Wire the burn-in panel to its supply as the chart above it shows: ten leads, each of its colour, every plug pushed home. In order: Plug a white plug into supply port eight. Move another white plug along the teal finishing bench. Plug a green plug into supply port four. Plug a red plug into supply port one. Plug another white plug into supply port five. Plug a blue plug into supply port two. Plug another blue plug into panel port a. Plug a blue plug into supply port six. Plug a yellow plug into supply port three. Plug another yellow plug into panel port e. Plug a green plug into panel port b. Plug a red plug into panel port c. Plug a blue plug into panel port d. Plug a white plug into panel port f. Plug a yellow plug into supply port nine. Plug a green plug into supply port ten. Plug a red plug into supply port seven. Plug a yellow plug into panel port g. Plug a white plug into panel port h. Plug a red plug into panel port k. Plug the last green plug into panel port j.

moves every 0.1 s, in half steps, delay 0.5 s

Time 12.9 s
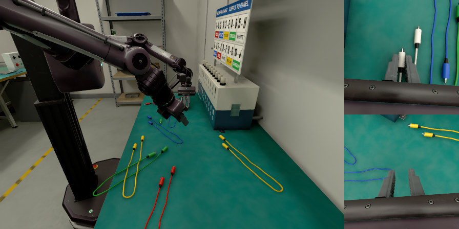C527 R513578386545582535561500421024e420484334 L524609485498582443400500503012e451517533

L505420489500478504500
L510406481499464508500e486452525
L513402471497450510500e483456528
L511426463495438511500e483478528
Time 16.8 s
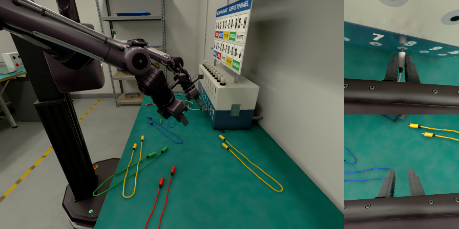C527 R513578386545582535561500421024e420484334 L547599457557578475501469405012e453524523

L512496501500498496500
L504496502
L496498500
L494498501
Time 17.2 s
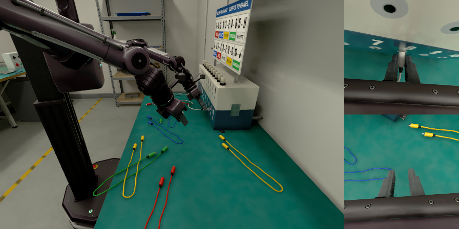C527 R513578386545582535561500421024e421484334 L549599457556579475501469405012e453524520

hold
hold
hold
L496496500500500500512
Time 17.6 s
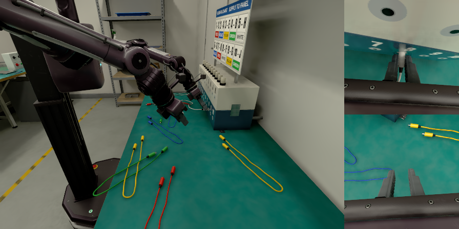C527 R513578386545582535561500421024e421484334 L549599457557579476501470405012e453524521

hold
hold
hold
hold
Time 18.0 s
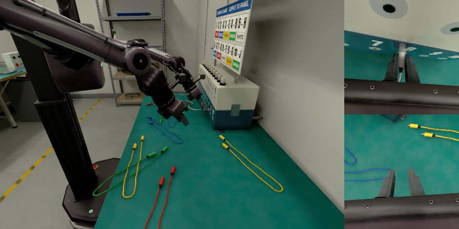C527 R513578386545582535561500421024e420484334 L549599457558578475501469405012e453524522

hold
hold
hold
hold
R498500518498492502500 L480490504
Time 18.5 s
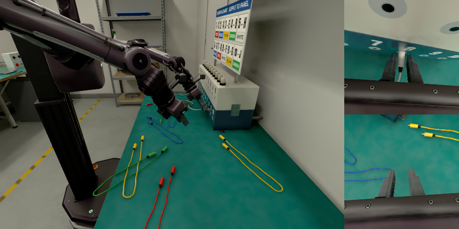C527 R513578386545582535561500421024e420484334 L548599457557578475501469405024e453524522

R498502542495482507500 L461482508
R500506568491472509500 L447474515e491480549
R502508584489466511500 L440470522500502500500
R502510580489468509500 L448474529502504500500
R500508566489472507500 L461480532504504500500
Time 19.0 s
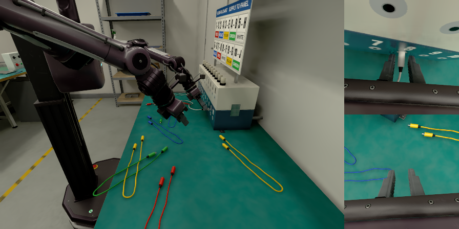C527 R513578386545582535562500421024e420484334 L548598457557578476501469405024e453524522

R499508558491474507500 L465484533
R499508554490478505500 L467484537504502500500
R499510554490478505500e574636541 L472486543504504500500
R499508554490476505500e573602553 L472488547504506502500
